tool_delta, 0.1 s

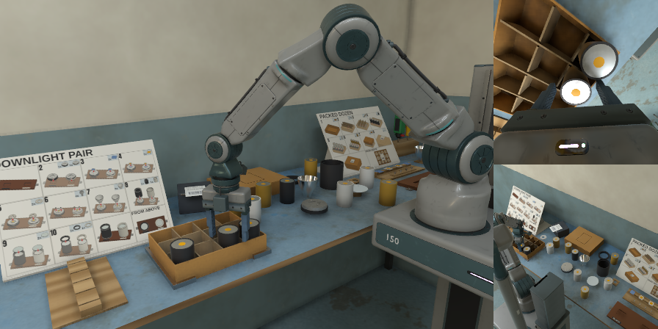R -57 399 784, 1 100 -1, 94 -1 -34, 78. Base. Camera 469, -1 27 96, 100 3 0

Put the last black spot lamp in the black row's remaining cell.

R500500492 B500500500
